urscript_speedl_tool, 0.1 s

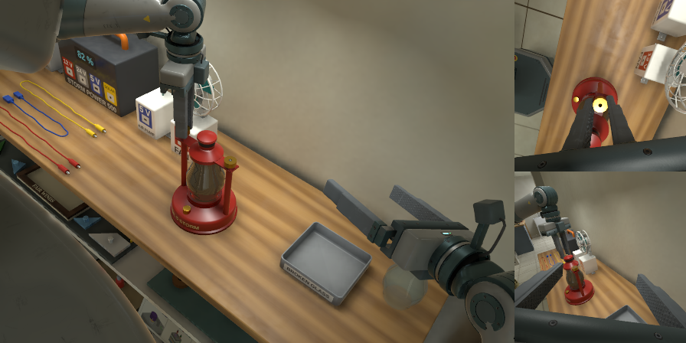R 223 479 501, -40 24 89, 90 30 32, 128. L -92 588 769, 0 100 0, 22 0 98, 23. Camera 793, 7 67 74, 99 -11 0

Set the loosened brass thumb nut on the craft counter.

speedl(in_tool([0.000, 0.000, 0.000, 0.00, 0.00, 0.00]), a=5) # right
rq_move(0) # right
speedl(in_tool([0.001, -0.008, -0.091, -0.01, -0.01, 0.27]), a=5) # left
rq_move(255) # left
